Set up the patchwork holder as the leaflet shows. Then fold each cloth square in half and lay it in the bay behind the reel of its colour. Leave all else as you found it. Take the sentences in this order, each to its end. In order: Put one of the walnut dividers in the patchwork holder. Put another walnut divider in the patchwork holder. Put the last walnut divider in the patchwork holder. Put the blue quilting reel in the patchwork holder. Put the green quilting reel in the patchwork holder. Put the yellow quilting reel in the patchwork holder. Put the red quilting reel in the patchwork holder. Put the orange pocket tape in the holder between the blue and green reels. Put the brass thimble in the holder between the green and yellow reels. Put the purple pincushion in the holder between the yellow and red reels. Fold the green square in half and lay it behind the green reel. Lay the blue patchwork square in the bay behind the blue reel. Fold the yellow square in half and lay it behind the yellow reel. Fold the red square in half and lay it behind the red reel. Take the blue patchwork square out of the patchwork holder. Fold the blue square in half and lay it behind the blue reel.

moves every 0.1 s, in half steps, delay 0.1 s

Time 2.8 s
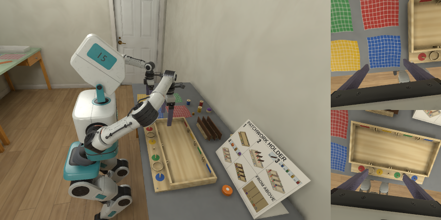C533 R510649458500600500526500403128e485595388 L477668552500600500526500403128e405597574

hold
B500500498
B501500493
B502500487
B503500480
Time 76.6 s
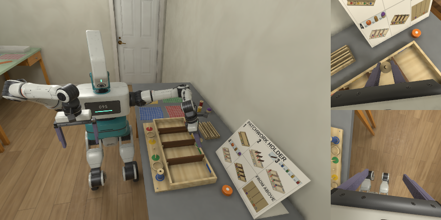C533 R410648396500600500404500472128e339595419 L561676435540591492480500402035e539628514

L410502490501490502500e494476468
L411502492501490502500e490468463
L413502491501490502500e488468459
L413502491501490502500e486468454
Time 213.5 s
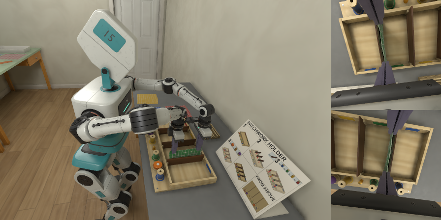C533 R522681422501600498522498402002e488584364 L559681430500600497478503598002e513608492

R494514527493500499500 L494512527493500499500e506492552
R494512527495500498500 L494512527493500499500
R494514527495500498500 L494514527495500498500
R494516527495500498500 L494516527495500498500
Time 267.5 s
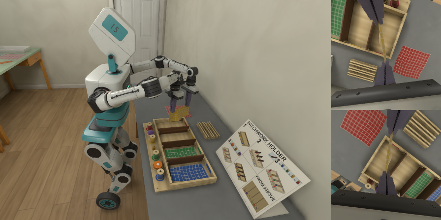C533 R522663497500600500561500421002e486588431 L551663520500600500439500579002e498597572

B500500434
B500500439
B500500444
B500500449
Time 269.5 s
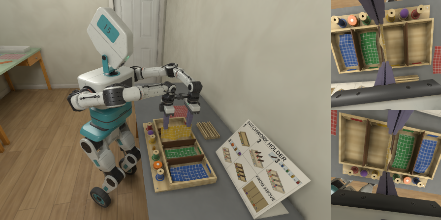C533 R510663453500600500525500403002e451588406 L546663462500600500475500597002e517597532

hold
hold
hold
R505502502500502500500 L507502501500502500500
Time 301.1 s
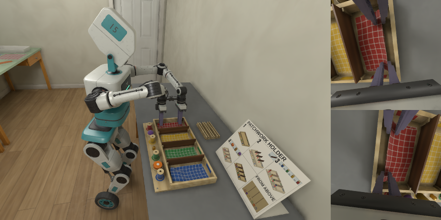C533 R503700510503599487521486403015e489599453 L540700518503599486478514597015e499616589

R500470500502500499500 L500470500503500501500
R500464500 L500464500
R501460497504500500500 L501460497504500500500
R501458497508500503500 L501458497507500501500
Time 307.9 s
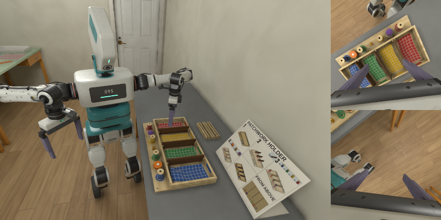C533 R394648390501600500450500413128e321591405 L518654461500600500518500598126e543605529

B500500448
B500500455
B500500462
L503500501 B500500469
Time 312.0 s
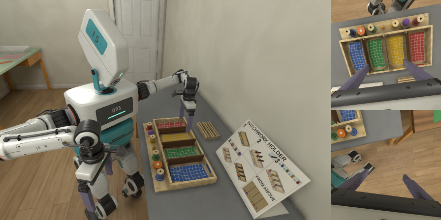C533 R454648340500600500489500401128e381590325 L538654455500600500477500597126e533606528

B500500547
B500500537
L501500497 B500500527
R497500499 B500500516
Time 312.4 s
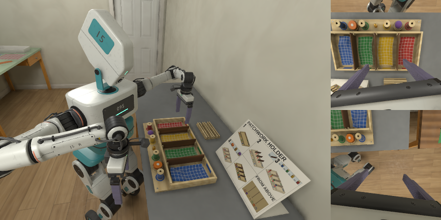C533 R470648346500600500504500400128e400590320 L535654473500600500463500593126e520606544

L501500497
hold
hold
hold
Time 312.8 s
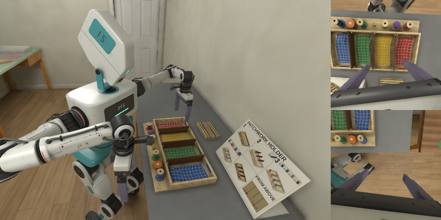C533 R472648348500600500507500400128e403590320 L535654476500600500460500592126e518606546

R510504508500500500496 L505504487500502500500
R521510517500500500489 L511508471500502500492
R529514524500498500500 L517512460500504500500
R535516528500498500482 L520512452500504500485
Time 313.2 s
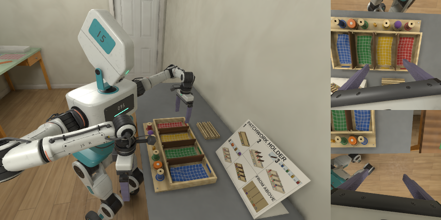C533 R475650350500600500507500400128e408590320 L537655471500600500461500592126e521604542

R539518533 L520514447500506500500
R542520534500498500492 L521514444500506500490
R542520536 L523514444499506498500
R541518537500498500493e548492518 L523514444497506499493
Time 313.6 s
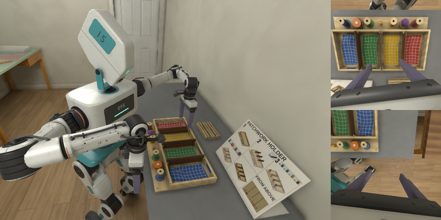C533 R483653356500600500508500400103e416589322 L540657461500600501465499594103e526601534

R540518535e546494519 L523514444498506501500
R540518535499498498493e546498519 L521516444500504500492
R542520534e544500520 L522516442499504498500
R540520535502498499492e546502523 L523516444499506498493
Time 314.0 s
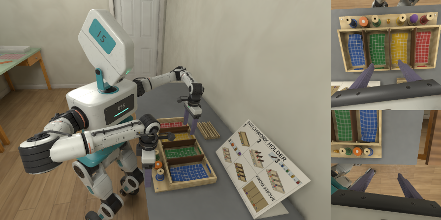C533 R493658365500600499510500400089e430588328 L546661447500600501469499595088e532599519

R542520536 L523514444497506499500e514494448
R542518534500498500493 L521514444498506501493
R540518535 L521514444500506500500
R540518535499498498492 L523516444499506498493
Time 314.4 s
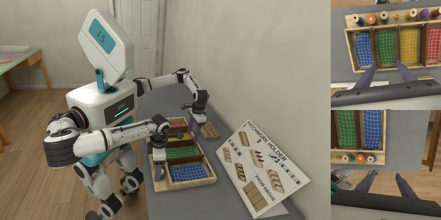C533 R502662373499600500511500401074e440589334 L551664434499600500474500596074e535599506

R542520534 L522514442499506498500
R542520536502498499493 L522514442499504498492
R541520537502498499500 L523514444499504498500
R540518535499498498493 L523516444497506499493e500504441
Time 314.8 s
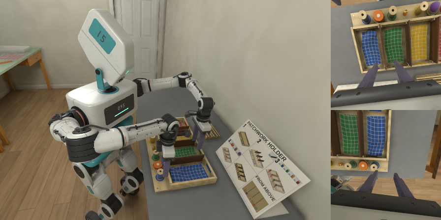C533 R510666380499600500512500401059e448591339 L555667423500600501477499597059e536600496

R540518535499498498500e537508538 L523516444498506501500
R542520534500498500492e538512540 L521514444500506500493
R539522533e534514537 L521516444499506498500
R535524530501498497493 L521520449499504498492
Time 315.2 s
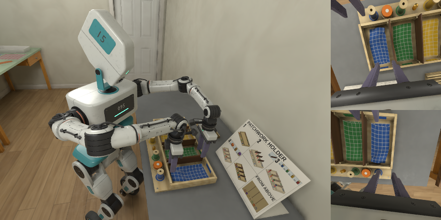C533 R519670387499600500514500401044e457594347 L559671411499600500481499598045e536602482

R529528524 L518526457499504498500
R524534520500500500495 L514532463499504498495
R516538512500500500500 L509536476
R508538507 L506536489499500498497
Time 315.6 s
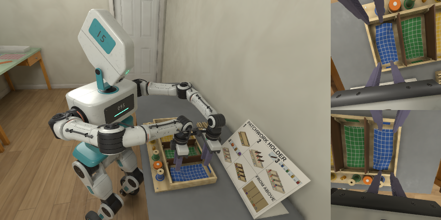C533 R526676393500600500514500401032e463599353 L563676401500600500485499599032e533607469

R503530501 L503532497
R500522500 L501524497
L500514500
R500504500500500500497
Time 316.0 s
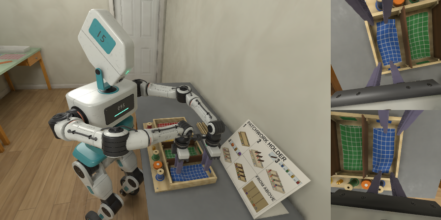C533 R527683394500600500514500401032e464602354 L564683399500600500485500599029e533611468

R500500500
hold
hold
hold
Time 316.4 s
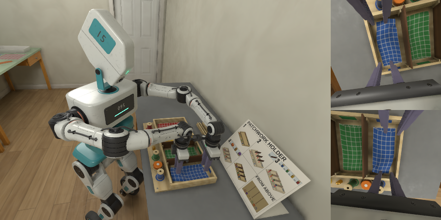C533 R527684394500600500514500401029e464603354 L564684399500600500485500599029e533611468

hold
R500512500 L500512500
R500526500 L500526500
R500538500e503512503 L500538500
R500542500 L500542500
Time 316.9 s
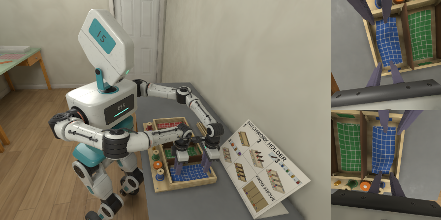C533 R527689394500600500514500401029e465605354 L564689399500600500485500599029e533613468

R500542500 L500542500500502500500
R500540500 L500540500
R500536500 L500536500e498510496
R500530500 L500530500
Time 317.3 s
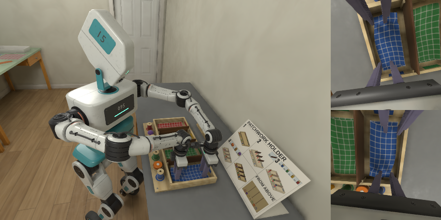C533 R527697394500600500514500401029e466608355 L564697399500600500486500599029e533617467

R500522500 L500522500
R500516500 L500516500
R500512500 L500512500
R500508500 L500508500
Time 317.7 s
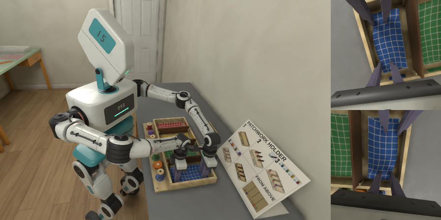C533 R527701394500600500514500401029e466611355 L564701399500600500486500599029e533619466

R500506500 L500506500
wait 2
R500508500503500501497 L500506500501500502496
R500508500507500501492 L500506500501500502490
L500506500500500500490
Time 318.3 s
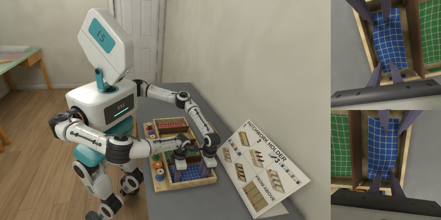C533 R527701394500600501514501401028e466612355 L564701399500600500486500599029e533620466

R500506500503500501492 L500506500500500500490
hold
L501506502501500502503
hold
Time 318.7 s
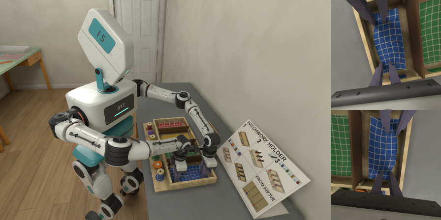C533 R527701394500600504514504401021e466612354 L564701399500600500486500599019e533620466

hold
R500506500501500502497
R500506500501500502496
R500506500500500500508 L498504501500498500496
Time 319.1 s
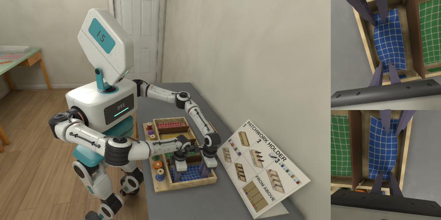C533 R527701394500600504514504401021e466613354 L564701399500600500486500599022e533620466

hold
L501506502
hold
hold
hold
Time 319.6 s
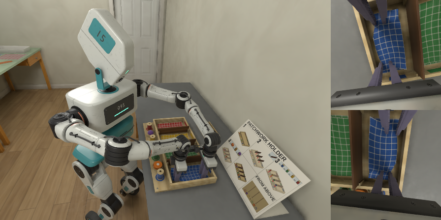C533 R527701394500600504514504401019e466613354 L564701399500600499485501599022e533620467

hold
hold
R497506499501500502497 L500504500502500499497
hold
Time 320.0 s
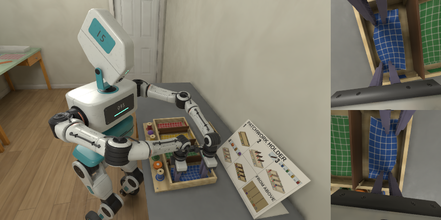C533 R527701394500600504514504401019e466613354 L564701399500600499485501599016e533620467

hold
hold
R500506500498500501496 L501504502501500502496
hold
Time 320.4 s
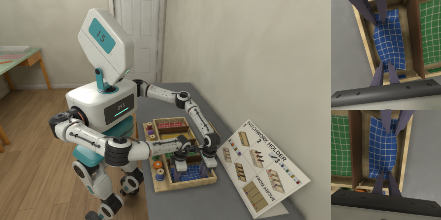C533 R527701394500600504514504401012e466613353 L564701399500600500485500599012e533619466

hold
hold
R497506499501500502496 L500504500500500500496
hold
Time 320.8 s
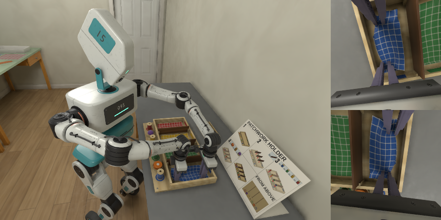C533 R527701394500600504514504401007e466612354 L564701399500600500485500599009e533620466

L501504502
hold
L501504502500500500495
L501504502500500500495
R499506498498500501495
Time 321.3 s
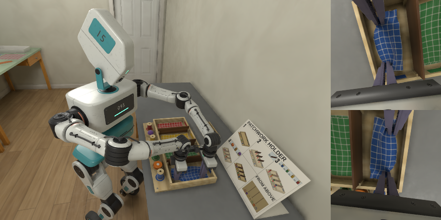C533 R527701394500600504514504401007e466613354 L564701399500600500485500599006e533620466

hold
hold
R497506499501500502500
hold
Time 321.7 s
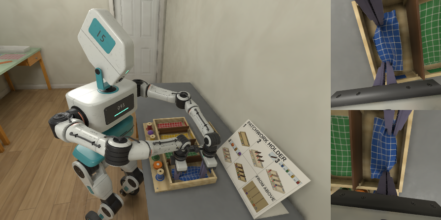C533 R527701394500600504514503401002e466612354 L564701399500600499485501599006e533620467

hold
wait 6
R497502499496500502500 L501500502503500501500
R497498499 L502496504504500500500
R496492502496498502500 L502490504
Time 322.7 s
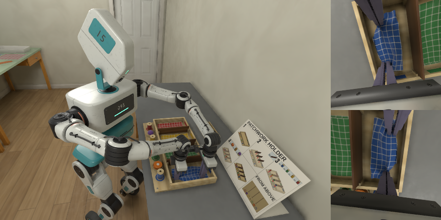C533 R527701394500600503514503401002e466612354 L564701399500600500485500599006e533620466

R497486503 L500484504
R497482503 L501482506
R497480503 L501482506
R499480503497500499500 L501480506500498500500
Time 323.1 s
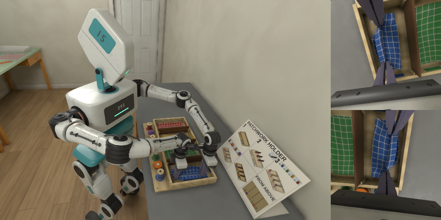C533 R527699394500600502515502401002e466611354 L564698400500600501485499599006e533618467

R497480503497498499500 L501480506
R498480505 L500482504
R499482503e500484504 L500482504497498499500
R499484503 L502482504
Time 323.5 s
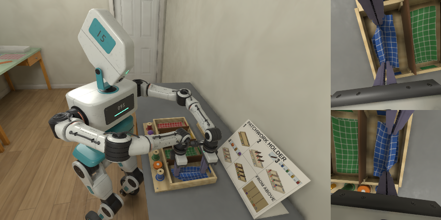C533 R527694395500600500516500401002e466608354 L563694401500600501484499599006e534616469

R499486503 L502484504
R499488503 L499488503
R498492501 L499494503
R498496501498498501500 L501498502
